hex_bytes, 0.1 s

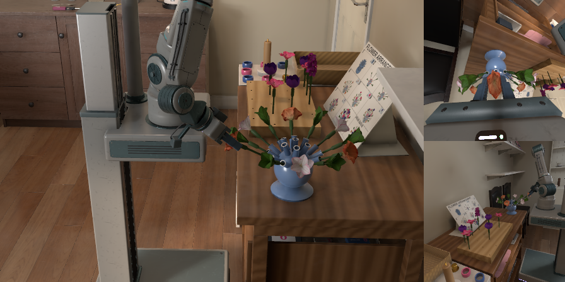R 57 678 1332, 64 69 33, -47 1 88, 27. Base. Camera 889, 0 45 89, 100 0 0

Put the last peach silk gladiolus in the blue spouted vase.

7CC81985D800800800D4E800800800
